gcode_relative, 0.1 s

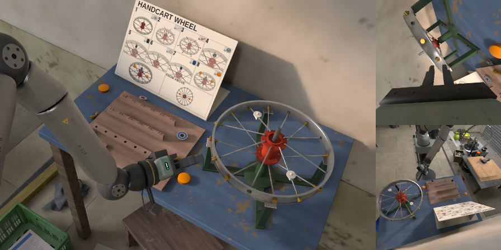R 576 -137 140, 82 -55 -13, 17 45 -88, 20. Camera 37 -334 916, 61 26 -75, 48 -87 9

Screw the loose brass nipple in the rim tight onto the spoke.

G91 G1 X0.8 Y-2.1 Z-0.9 A-9.3 B4.8 C-2.4 S19.8
